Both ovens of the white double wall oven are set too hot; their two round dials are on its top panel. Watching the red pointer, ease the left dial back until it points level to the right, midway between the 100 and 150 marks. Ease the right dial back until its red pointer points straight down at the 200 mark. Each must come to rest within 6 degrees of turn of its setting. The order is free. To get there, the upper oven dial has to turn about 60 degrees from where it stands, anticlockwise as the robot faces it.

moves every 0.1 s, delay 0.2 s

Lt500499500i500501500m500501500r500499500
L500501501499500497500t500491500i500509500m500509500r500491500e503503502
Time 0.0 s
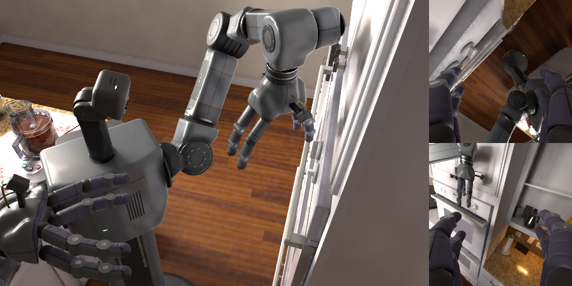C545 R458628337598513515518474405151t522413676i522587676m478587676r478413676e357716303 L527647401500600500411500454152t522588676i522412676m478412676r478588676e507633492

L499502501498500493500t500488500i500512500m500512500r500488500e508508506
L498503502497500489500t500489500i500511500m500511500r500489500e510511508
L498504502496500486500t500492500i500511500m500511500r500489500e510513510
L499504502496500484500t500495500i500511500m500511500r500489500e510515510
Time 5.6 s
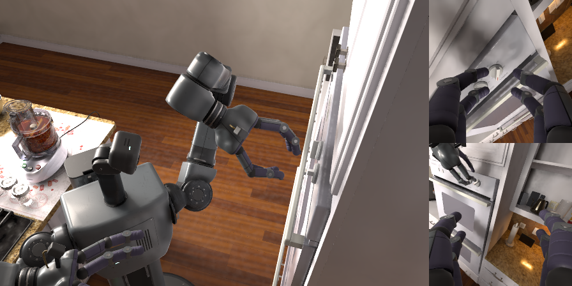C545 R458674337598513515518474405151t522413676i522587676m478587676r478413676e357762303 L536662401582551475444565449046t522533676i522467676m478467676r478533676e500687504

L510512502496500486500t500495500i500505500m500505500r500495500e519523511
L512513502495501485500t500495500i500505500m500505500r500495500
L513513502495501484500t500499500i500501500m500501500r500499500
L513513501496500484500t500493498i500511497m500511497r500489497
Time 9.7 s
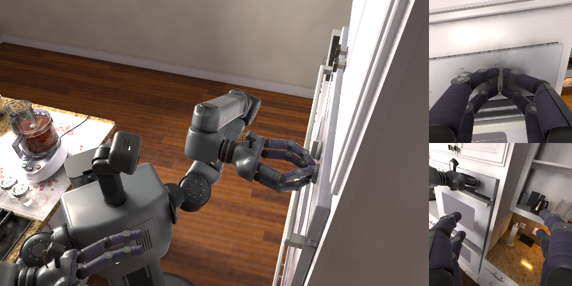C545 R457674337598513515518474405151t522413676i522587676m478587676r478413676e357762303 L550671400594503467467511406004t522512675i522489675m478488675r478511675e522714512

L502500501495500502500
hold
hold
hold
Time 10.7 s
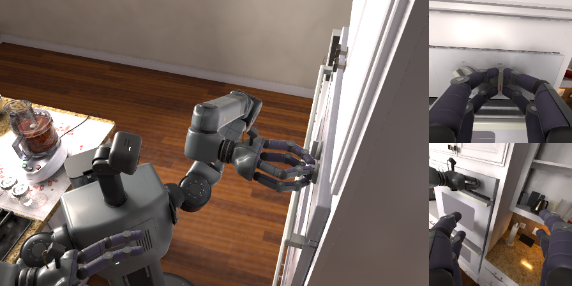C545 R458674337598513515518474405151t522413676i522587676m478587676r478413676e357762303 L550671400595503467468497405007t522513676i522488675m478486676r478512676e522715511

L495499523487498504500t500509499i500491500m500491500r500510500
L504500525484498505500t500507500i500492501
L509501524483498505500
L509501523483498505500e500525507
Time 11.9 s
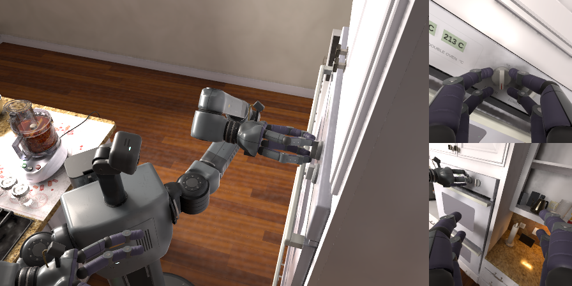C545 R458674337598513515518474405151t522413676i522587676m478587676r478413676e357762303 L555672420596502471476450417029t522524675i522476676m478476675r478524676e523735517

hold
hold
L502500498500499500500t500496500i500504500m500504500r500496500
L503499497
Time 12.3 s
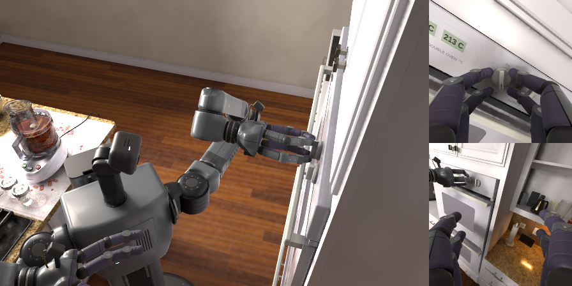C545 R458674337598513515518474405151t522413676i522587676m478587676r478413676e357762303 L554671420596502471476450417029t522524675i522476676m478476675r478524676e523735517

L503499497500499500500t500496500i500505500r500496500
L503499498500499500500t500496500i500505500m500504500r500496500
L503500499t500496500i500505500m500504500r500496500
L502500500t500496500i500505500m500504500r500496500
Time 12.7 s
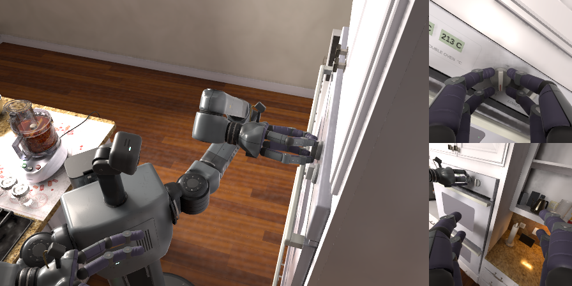C545 R458674337598513515518474405151t522413676i522587676m478587676r478413676e357762303 L555671419596502472477450417023t522521675i522479676m478479675r478521676e523733517

Lt500496500i500505500m500504500r500496500
Lt500496500i500499500m500504500r500496500
Lt500496501i500499500m500504501r500501500
Lt500496501m500504501r500501500
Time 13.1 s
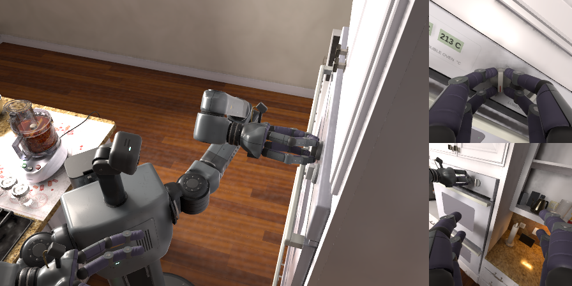C545 R458674337598513515518474405151t522413676i522587676m478587676r478413676e357762303 L556671419596502473477450416012t522515675i522484676m478484675r478517676e523733517

L501500500t500497498i500508497m500506497r500493497
Lt500488493i500521491m500519490r500479491
Lt500479488i500532484m500531482r500468484
Li500529485r500472486
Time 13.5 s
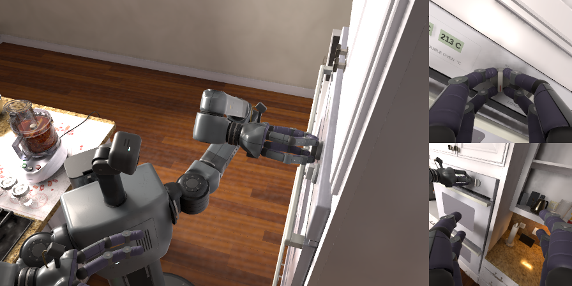C545 R457674337598513515518474405151t522413676i522587676m478587676r478413676e357762303 L556671419596502473477450416010t522513677i522484676m478486677r478517676e523733517

L500500500496499501500t500483492i500523489m500524488r500478490
L500500500492499502500t500481491i500526487m500527486r500475488
L500500500488500504500t500478489i500529485m500531483r500472486
L500500500485500505500t500477488i500530483m500533481r500471484
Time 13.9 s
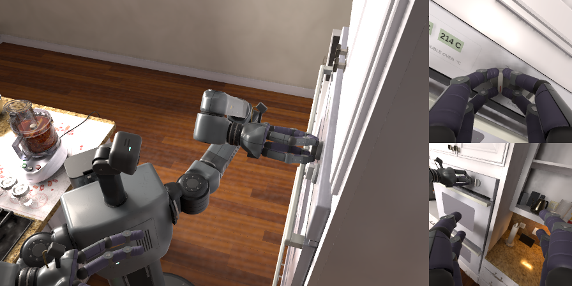C545 R458674337598513515518474405151t522413676i522587676m478587676r478413676e357762303 L556671419596501473477449417005t522512675i522488675m478488675r478511674e523733517

L500500500483500505500
L500500500482500505500
L500500500482500505500
L500500500483500505500
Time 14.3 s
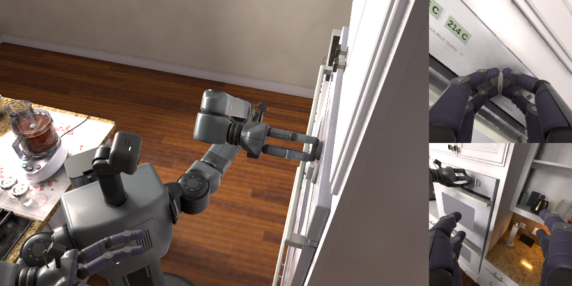C545 R458674337598513515518474405151t522413676i522587676m478587676r478413676e357762303 L556671419596501473481431431005t522512675i522489674m478488675r478511674e525734515

L500500500483499505500
L500500500483499505500
L500500500483500505500
L500500500482500505500e498500501
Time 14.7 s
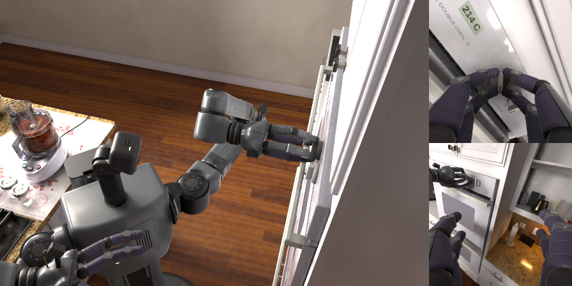C545 R458674337598513515518474405151t522413676i522587676m478587676r478413676e357762303 L556671419596502472487414451004t522512675i522489674m478488675r478511674e527735514

L500500500482499505500e490497507
L500500500483499505500
L500500500483500505500
L500500500483500504500
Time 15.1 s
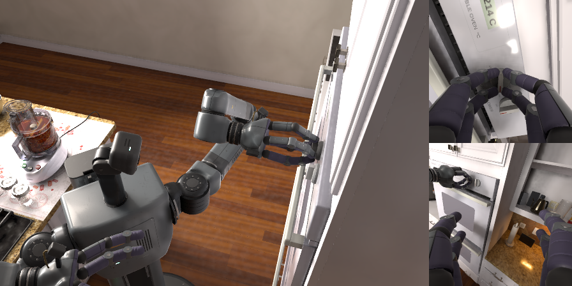C545 R458674337598513515518474405151t522413676i522587676m478587676r478413676e357762303 L556671419596502472495403475004t522512675i522489674m478488675r478511674e527735515

L500500500487499503500
L500500500491499503500
hold
L500500500498500500500
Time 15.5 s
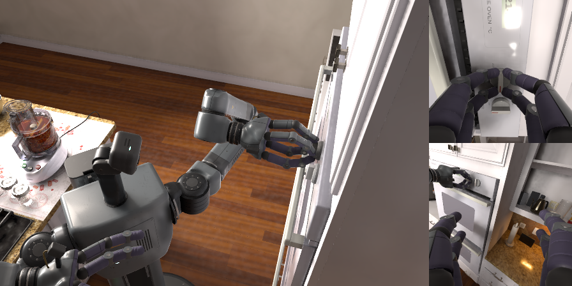C545 R458674337598513515518474405151t522413676i522587676m478587676r478413676e357762303 L556671419596501471500400496004t522512675i522489674m478488675r478511674e528736514

hold
hold
Lt500482491i500523489m500525488r500477489
L498500500t500494498i500508497m500509497r500492497
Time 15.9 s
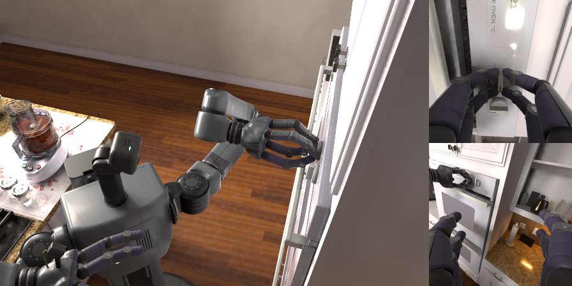C545 R458674337598513515518474405151t522413676i522587676m478587676r478413676e357762303 L556671419596501471502400502004t522512675i522489674m478488675r478511674e528736513

L495500501t500501500i500499500m500499500r500501500e493496504
L489500503t500502500i500498500m500498500r500502500e486494508
L475500507t500503499i500497499m500497499r500502499e480491510
L462499511t500503499i500496499m500496499r500503499e480490510
L459499512t500512501i500487501m500488501r500513501e472490513
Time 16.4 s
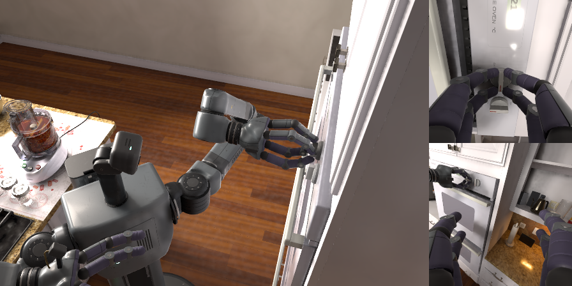C545 R458674337598513515518474405151t522413676i522587676m478587676r478413676e357762303 L555671419596501471502400503009t522515676i522487675m478486675r478514675e526735515

L463500510t500519501i500479502m500480501r500521502e469491514
L471500508t500525500i500473501m500474501r500527501
L479500506t500522500i500476501m500477501r500524501
L489500503m500485500
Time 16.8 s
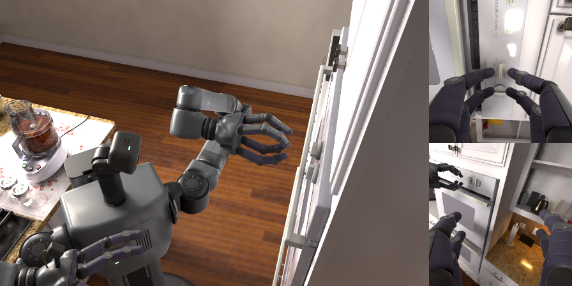C545 R457674337598513515518474405151t522413676i522587676m478587676r478413676e357762303 L540671423596501472502400503025t522523676i522479675m478479675r478521675e514731521

hold
hold
hold
hold
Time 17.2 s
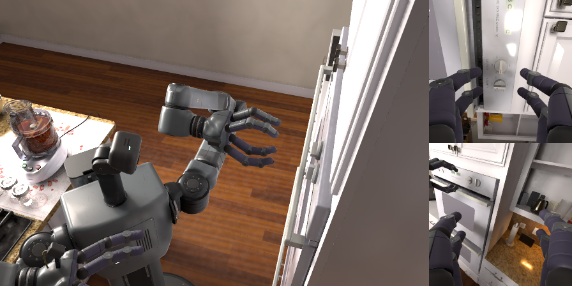C545 R458674337598513515518474405151t522413676i522587676m478587676r478413676e357762303 L532671425596501471502400503076t522548676i522453676m478453676r478547676e511729522

hold
hold
hold
hold
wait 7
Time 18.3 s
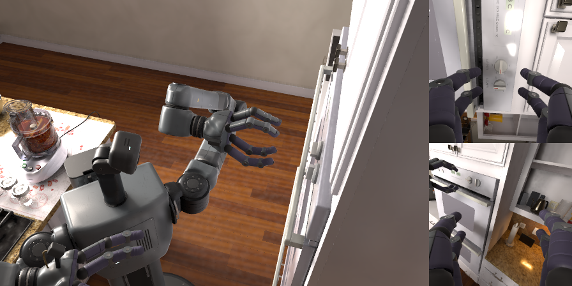C545 R458674337598513515518474405151t522413676i522587676m478587676r478413676e357762303 L532671425596501471502400503078t522548676i522452676m478452676r478548676e511729522

hold
hold
hold
hold
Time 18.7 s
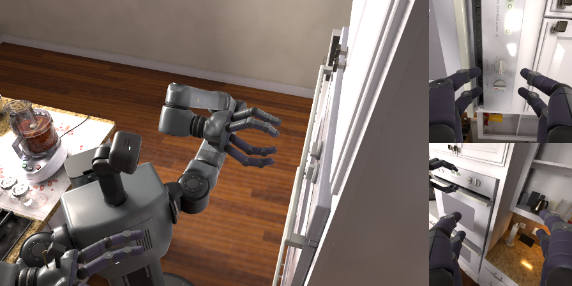C545 R458674337598513515518474405151t522413676i522587676m478587676r478413676e357762303 L532671425596501471502400503078t522548676i522452676m478452676r478548676e511729522

done
